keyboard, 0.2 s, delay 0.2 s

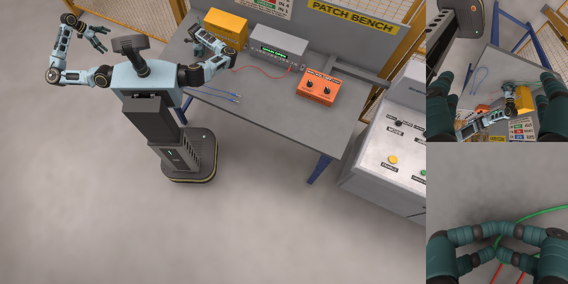R -290 1757 1242, 0 100 0, 23 0 97, 0, tips 19 -3 110, 19 6 110, -19 6 110, -19 -9 110. L -799 1456 1155, 52 85 -1, 2 0 100, 112, tips 19 66 131, 19 -66 131, -19 -66 131, -19 66 131. Base. Camera 2659, -11 94 33, 99 12 0

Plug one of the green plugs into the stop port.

R> a10 r28 s23
